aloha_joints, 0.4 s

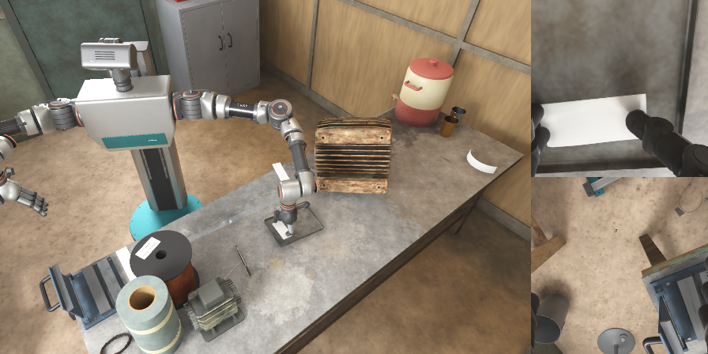R joints 100 61 -78 122 105 -104 -36, 500 -330 263, 0 0 -100, -16 99 0, 126, tips 0 -75 145, 23 74 147, 0 74 147, -23 74 147. L joints 99 75 -121 74 -81 68 9, 509 598 23, 2 0 -100, 98 21 2, 66, tips 0 14 145, 23 -76 145, 0 -69 148, -23 -66 148. Torso joints 528. Base. Camera 1379 403 1198, -71 9 -70, 12 99 0
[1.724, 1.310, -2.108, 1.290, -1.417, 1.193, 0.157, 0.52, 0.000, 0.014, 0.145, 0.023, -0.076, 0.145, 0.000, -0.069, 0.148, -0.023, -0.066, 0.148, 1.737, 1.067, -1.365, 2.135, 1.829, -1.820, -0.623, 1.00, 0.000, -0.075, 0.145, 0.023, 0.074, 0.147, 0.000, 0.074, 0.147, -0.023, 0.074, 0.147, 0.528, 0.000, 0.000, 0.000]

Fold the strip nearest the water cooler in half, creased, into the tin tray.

[1.943, 1.331, -2.135, 1.320, -1.438, 1.395, 0.173, 0.55, 0.000, 0.014, 0.144, 0.023, -0.076, 0.146, 0.000, -0.072, 0.146, -0.023, -0.069, 0.146, 1.744, 1.062, -1.362, 2.128, 1.836, -1.827, -0.623, 1.00, 0.000, -0.075, 0.145, 0.023, 0.074, 0.147, 0.000, 0.074, 0.147, -0.023, 0.074, 0.147, 0.523, 0.000, 0.000, 0.000]
